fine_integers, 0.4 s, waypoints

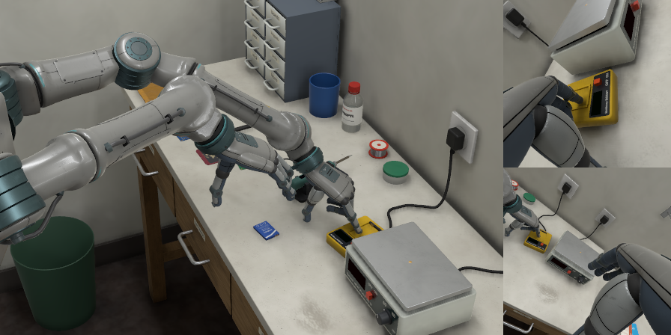R 542 0 319, 0 0 -100, 95 32 0, 93, tips 15 -10 122, 21 103 119, 4 105 123, -13 105 119, -28 101 98. L 708 277 27, 4 -1 -100, -91 42 -4, 66, tips 15 10 122, 15 -105 118, 6 -36 87, -9 -31 78, -18 -32 70. Camera 563 -1080 1148, -1 81 -58, 100 2 0
54217,-17,31940,18266,25559,6,9310,1482,-971,12204,2128,10338,11906,393,10506,12291,-1256,10535,11947,-2838,10149,9843,70812,27721,2669,-16737,26276,-525,6583,1546,1031,12208,1546,-10459,11807,607,-3646,8674,-902,-3112,7820,-1836,-3237,6990

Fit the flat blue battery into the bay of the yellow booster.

54254,9,31937,18272,25560,7,9310,1481,-970,12204,2128,10337,11907,393,10506,12291,-1256,10535,11947,-2838,10148,9843,68747,29713,2490,-16767,26312,-438,6455,1562,1002,12192,1560,-10138,11933,608,-3653,8688,-910,-3094,7769,-1784,-3201,6994
